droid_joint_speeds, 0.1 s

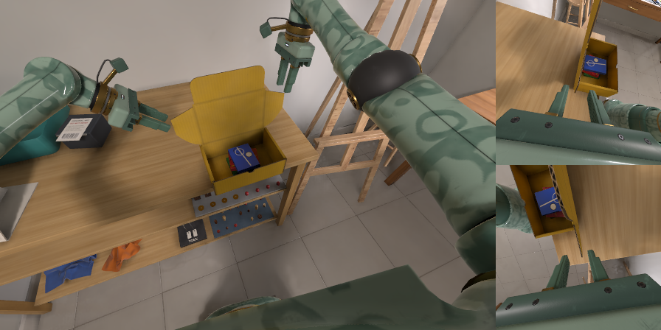R joints 89 11 -34 28 96 -136 -40, 651 -247 231, -5 14 -99, 99 16 -3, 35. L joints 77 35 -67 74 128 -77 -30, 599 110 199, 10 -71 -70, -99 -16 2, 36. Torso joints 327. Base. Head -13 53. Camera 143 -17 554, 59 -14 -80, -23 -97 0

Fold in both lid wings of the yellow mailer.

[-0.12, -0.05, -0.07, -0.13, -0.24, 0.40, -0.31, 0.68, -0.08, -0.25, -0.03, -0.24, -0.12, 0.10, -0.09, 0.67, 0.000, 0.000, 0.000, 0.00, 0.00, 0.00]
